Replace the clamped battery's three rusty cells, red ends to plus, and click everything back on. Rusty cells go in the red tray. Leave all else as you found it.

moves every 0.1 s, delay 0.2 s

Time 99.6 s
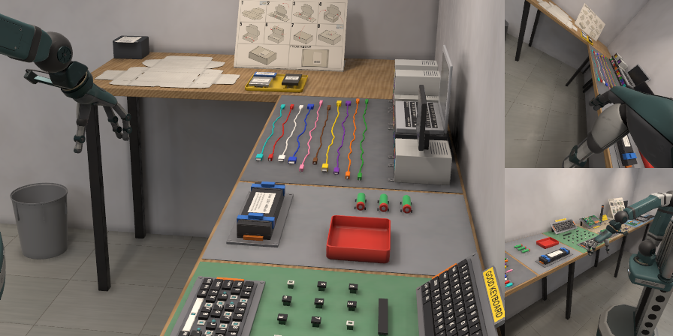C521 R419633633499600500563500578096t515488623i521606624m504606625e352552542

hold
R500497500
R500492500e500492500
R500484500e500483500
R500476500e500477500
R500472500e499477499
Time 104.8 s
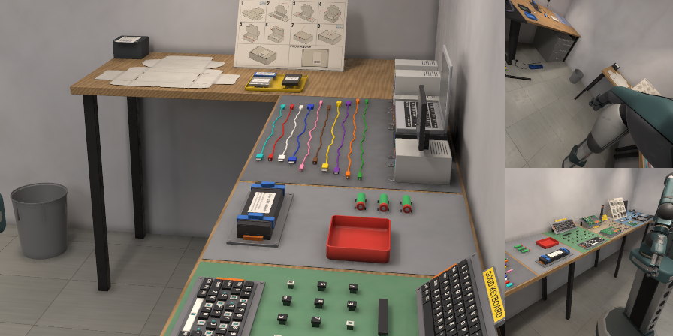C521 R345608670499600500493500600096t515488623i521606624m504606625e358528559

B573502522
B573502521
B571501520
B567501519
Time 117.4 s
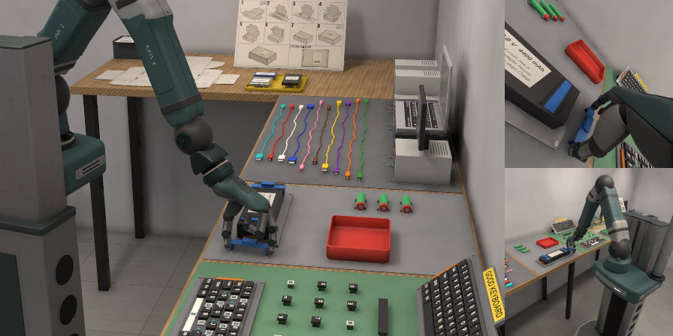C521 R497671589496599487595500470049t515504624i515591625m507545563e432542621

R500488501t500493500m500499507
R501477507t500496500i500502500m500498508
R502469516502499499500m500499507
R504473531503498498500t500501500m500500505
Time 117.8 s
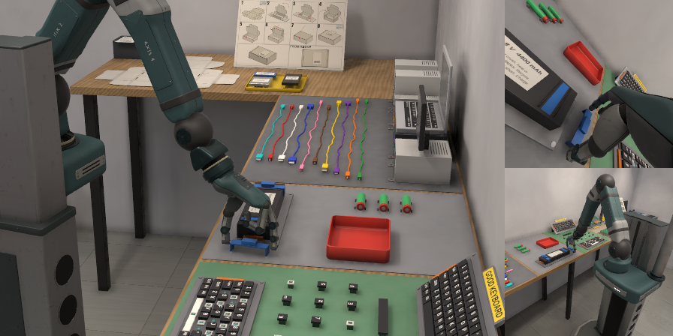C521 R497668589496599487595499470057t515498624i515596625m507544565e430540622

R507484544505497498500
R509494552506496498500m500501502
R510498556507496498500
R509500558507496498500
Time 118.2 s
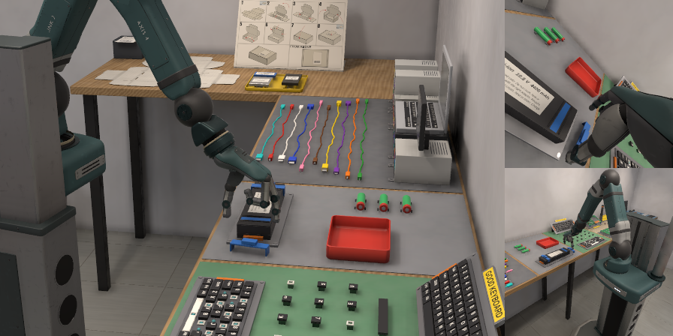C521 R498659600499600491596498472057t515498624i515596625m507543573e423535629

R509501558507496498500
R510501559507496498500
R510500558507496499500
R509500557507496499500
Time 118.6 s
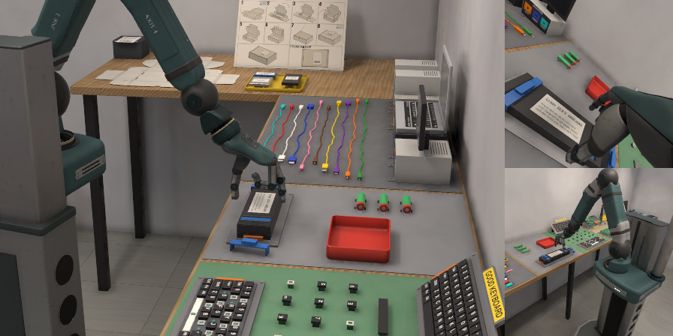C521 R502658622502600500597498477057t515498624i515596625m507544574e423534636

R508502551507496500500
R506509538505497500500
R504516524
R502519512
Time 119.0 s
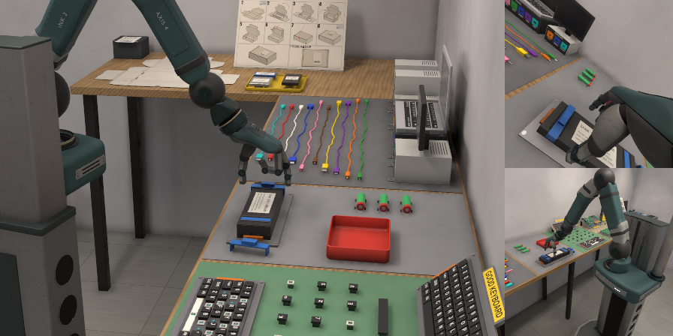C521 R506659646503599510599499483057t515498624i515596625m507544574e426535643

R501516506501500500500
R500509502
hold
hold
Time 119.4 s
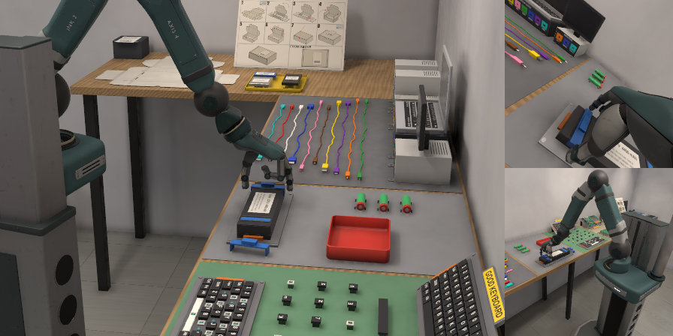C521 R507665650502599512599500484057t515498624i515596625m507544574e431538644

hold
R500500500t500506500i500494500
hold
Ri500494500
Rt500505500i500499500
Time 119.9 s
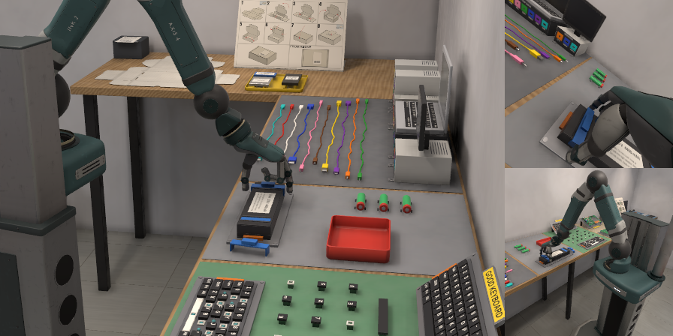C521 R506666650502599513599500484053t515500624i515593625m507544574e432538644

Rt500505500
Rt500506501i500492501
Rt501520500i501478500m500500498
Rt502533496i503465496m500500497
Rt502537494i503462494
R500499500m500500497
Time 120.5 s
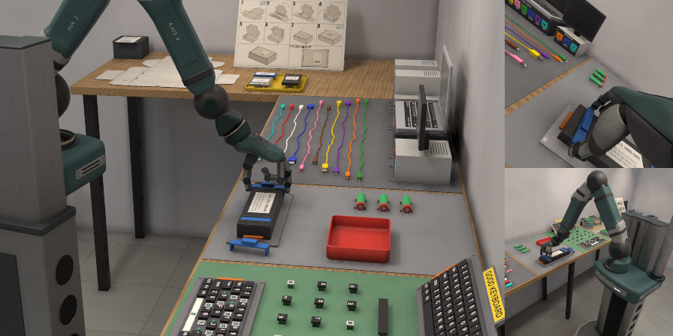C521 R507666650502599513599500484047t515505625i515590626m507544573e432538644

R500497500m500500497
R500495500m500500497
R500493500m500500497
R500490500500500499500
R499492500m500500497
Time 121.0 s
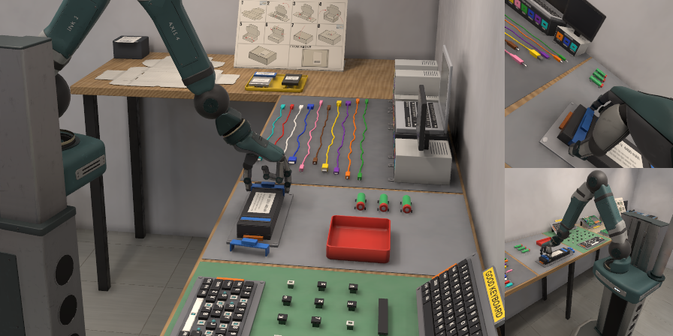C521 R506666650502599512599500484045t515506625i515589626m507544569e431538644

hold
Rm500500497
R500500500
hold
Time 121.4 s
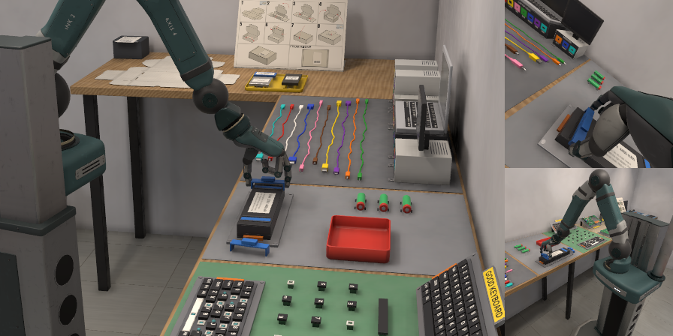C521 R507663650503599512599499484045t515506625i515589626m507544565e429537644

R500497500t502530496i502469496m500501499
R500491500t502526497i502473497m500501499
R500486504500499500500t502523498i502476498
R501484510500498500500t501522499i501478499
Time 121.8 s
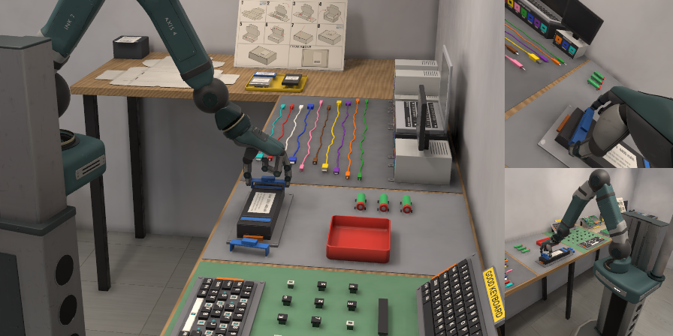C521 R507661650503599512599499484046t515506625i515589625m507545563e428536644

R503488520500495500500t501520499i501480499
R506494533500492500500t501519499i501481499
R507502539500491500500t501519499i501482499
R506511537500492500500t501518499
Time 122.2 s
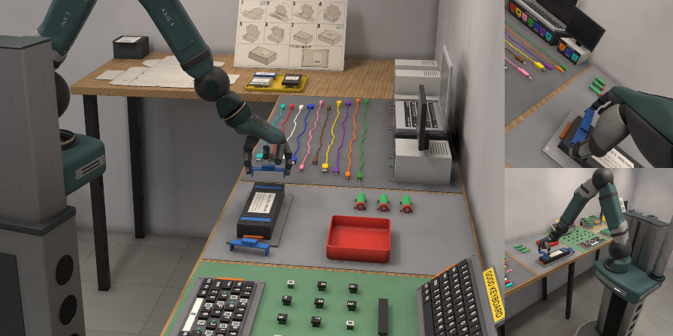C521 R508656658502599512600499491047t515505625i515589625m507545563e425535647

R504521527500494500500i501483500
R501532515t501517500
R500533505
R500525502
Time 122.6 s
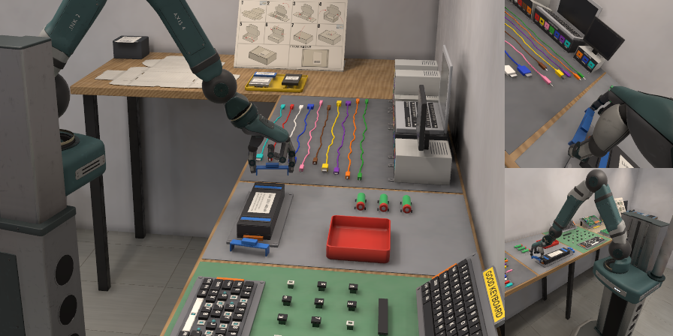C521 R509664669501599512600499499047t515505624i515589625m507545563e432539651

R500514501
Ri501483500
hold
hold
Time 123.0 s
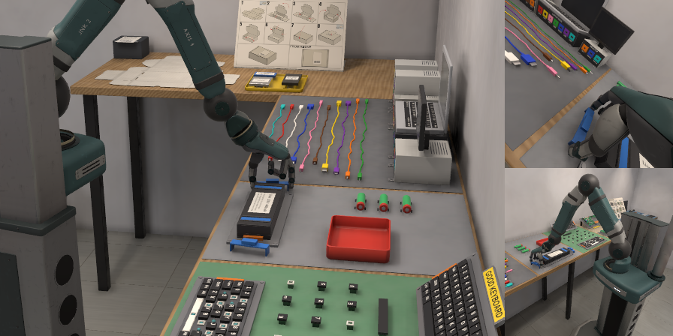C521 R510671669501599513600499499047t515505625i515589625m507545563e438543652

Rt501512500i501487500
R500500500t500504500i500496500
R500499500t500499500i500501500
R500498500t500497500i500503500
R500495499t500495500i500505500
R500489499
R499479497m500499503
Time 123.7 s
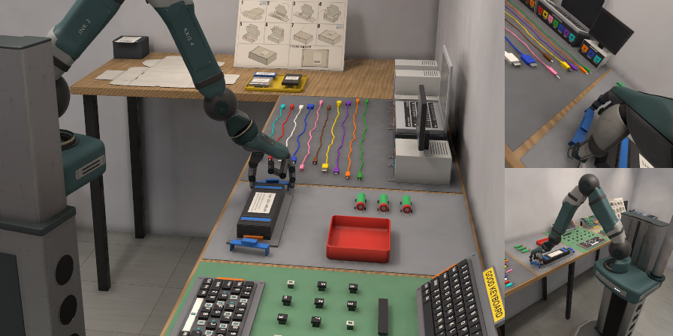C521 R510671669501599513600499499051t515502625i515592625m507545563e438543652

R498472493499501500500m500499507
R496476480498502500500t500499500m500498507
R495486467497503500500m500499507
R494494456496505500500t500499500m500500505
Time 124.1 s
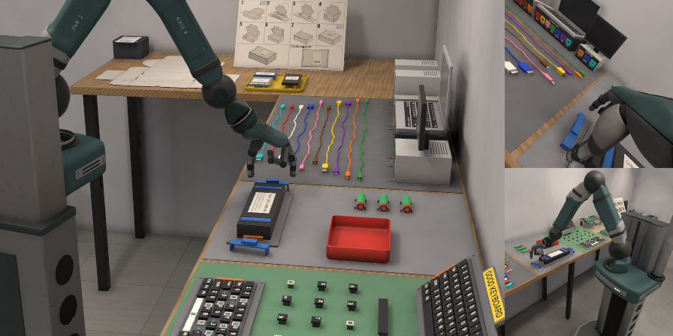C521 R509661665501599512600499498055t515499625i515595625m507544568e430537650

R492498451495505500500
R491500447495506500500
R492500447495506500500m499500501
R493500453495505500500
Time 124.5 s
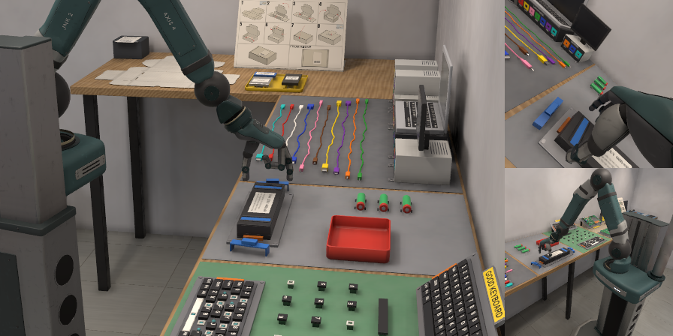C521 R506660649502600506600498492056t515498625i515595625m507543573e426535645

R494500460496504501500
R496502472497503501500
R498503483
R499503492
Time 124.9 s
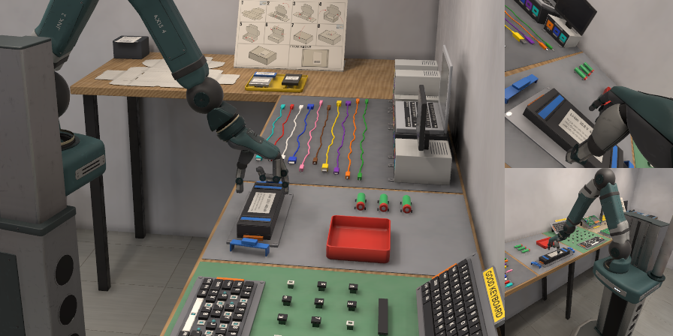C521 R503660631502600500599498485056t515498625i515595625m506543574e425535639

hold
hold
hold
hold
Rt500499500i501502500m500500505
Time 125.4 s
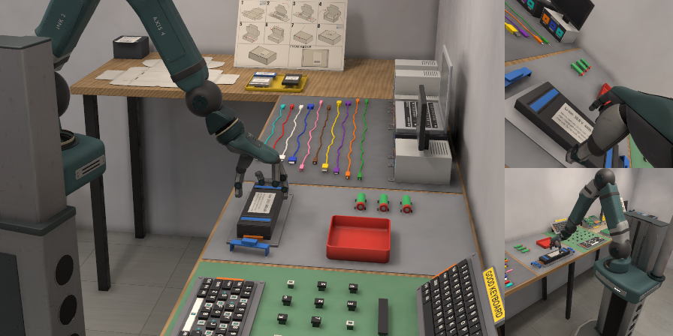C521 R503661629502600499599498485056t515498625i515595625m506543574e425535638

Rt500496500i503506500m499505523
Rt500492499i505508499m498528544
Rt500491499i505508499m499552545
Rm502553529
Rm499537508
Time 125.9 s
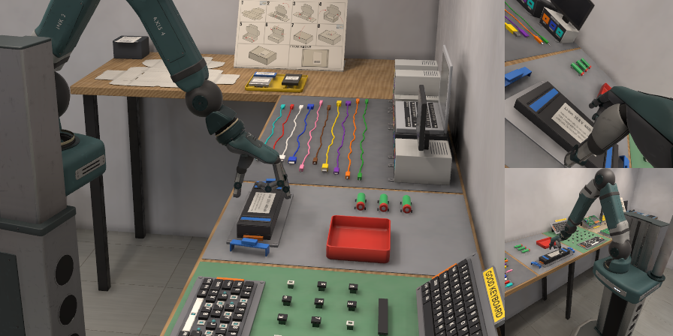C521 R503661629502600499599498485078t515491624i520603625m505565616e425535638

Rm499520500
hold
hold
R500501500t500502500i500499500m500498500
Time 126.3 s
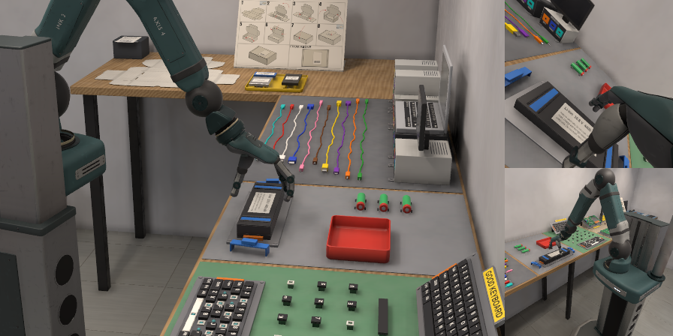C521 R503661629502600499599498485096t515488623i521606624m504605625e425535638

R500506501t500510501i500488501m500487500
R500511501i500488501
R500514501t500509501i500493500m500495500
R500513500i500499500m500499500
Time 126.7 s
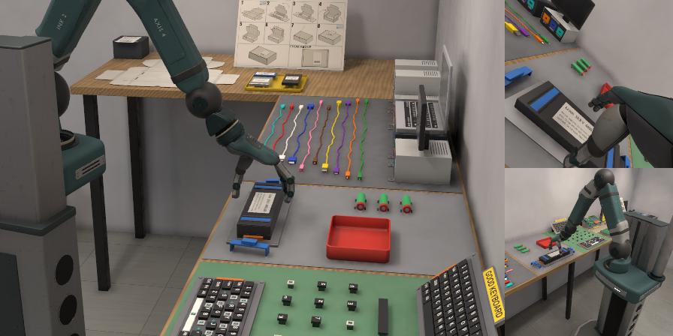C521 R503662629502600499599498485090t515494624i521599625m504599625e426535638

R500509500t500507501i500497500m500498500
Rt500503500i500497500m500496500
R500500500t500505500i500496500m500498500
Rt500499500i500499500
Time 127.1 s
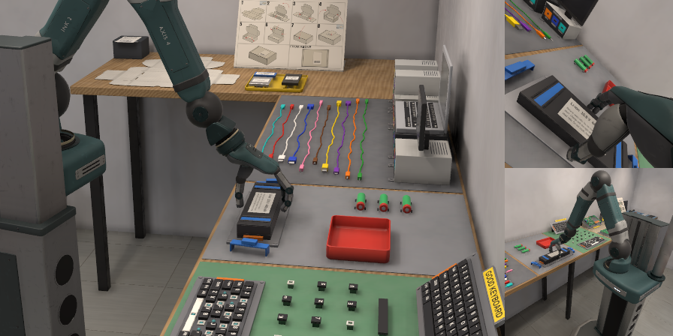C521 R503667629502600499599498485077t515502625i521593625m504594625e430538637

Rt500504500i500494500m500495500
Rt500504500
Rt500504500i500495500m500495500
Rt500504500i501500500m500495500
Rt500499500m500495500
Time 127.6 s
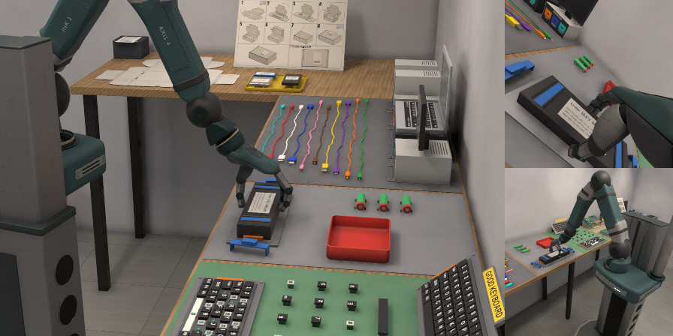C521 R503667629502600499599498485067t515506624i521588625m504589625e430538637

Rt500508500i500493500m500497500
Rt502530496i499479498m500491499
Rt504549487i499467494m500484497
Rt505553483i499464492m500481496
R500499500t505554481i499461491m501479495
R500498500m501478495
R500496500
R500494500
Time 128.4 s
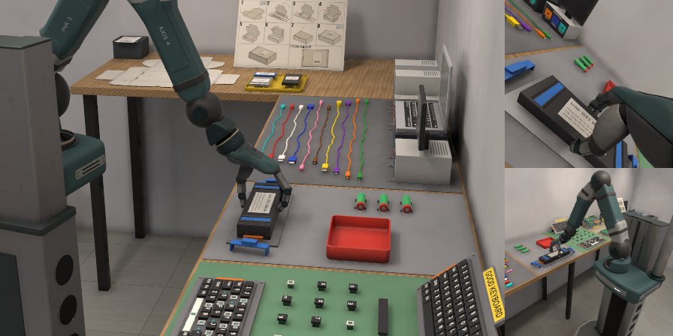C521 R503667629501600500599499485061t515510625i521586625m504586625e430538637

R500491500500500499500
R500487500
R500485500
R501482499
